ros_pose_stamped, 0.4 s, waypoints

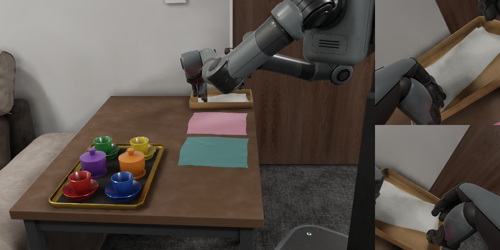R 466 -98 96, 15 2 -99, 51 -86 6, 26, tips 17 25 123, 25 68 125, 6 68 125, -13 40 67. L 591 -19 20, -10 -2 -99, -52 85 3, 0, tips 25 -43 81, 24 -48 124, 6 -44 75, -13 -40 67. Base. Camera -338 1290 584, 57 -73 -38, -80 -60 -4
right_pose: {position: {x: 0.4659, y: -0.0982, z: 0.0958}, orientation: {x: 0.961, y: 0.265, z: 0.076, w: 0.011}}
right_gripper: {position: 0.0264}
right_thumb: {thumb_x: 0.0166, thumb_y: 0.0252, thumb_z: 0.1235}
right_index: {index_x: 0.0254, index_y: 0.0680, index_z: 0.1250}
right_middle: {middle_x: 0.0056, middle_y: 0.0683, middle_z: 0.1250}
right_ring: {ring_x: -0.0131, ring_y: 0.0402, ring_z: 0.0668}
left_pose: {position: {x: 0.5909, y: -0.0191, z: 0.0201}, orientation: {x: 0.269, y: -0.962, z: -0.002, w: 0.053}}
left_gripper: {position: 0.0000}
left_thumb: {thumb_x: 0.0249, thumb_y: -0.0427, thumb_z: 0.0810}
left_index: {index_x: 0.0235, index_y: -0.0479, index_z: 0.1241}
left_middle: {middle_x: 0.0056, middle_y: -0.0439, middle_z: 0.0750}
left_ring: {ring_x: -0.0131, ring_y: -0.0399, ring_z: 0.0667}
base: {forward: 0.0000, left: 0.0000, turn_left: 0.000}

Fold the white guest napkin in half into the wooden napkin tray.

right_pose: {position: {x: 0.4658, y: -0.0983, z: 0.0958}, orientation: {x: 0.961, y: 0.265, z: 0.076, w: 0.011}}
right_gripper: {position: 0.0263}
right_thumb: {thumb_x: 0.0166, thumb_y: 0.0254, thumb_z: 0.1235}
right_index: {index_x: 0.0255, index_y: 0.0684, index_z: 0.1247}
right_middle: {middle_x: 0.0056, middle_y: 0.0689, middle_z: 0.1250}
right_ring: {ring_x: -0.0132, ring_y: 0.0405, ring_z: 0.0671}
left_pose: {position: {x: 0.5879, y: -0.0147, z: 0.0200}, orientation: {x: 0.265, y: -0.963, z: -0.003, w: 0.053}}
left_thumb: {thumb_x: 0.0233, thumb_y: -0.0441, thumb_z: 0.0808}
left_index: {index_x: 0.0237, index_y: -0.0474, index_z: 0.1238}
left_middle: {middle_x: 0.0056, middle_y: -0.0438, middle_z: 0.0752}
left_ring: {ring_x: -0.0130, ring_y: -0.0399, ring_z: 0.0666}
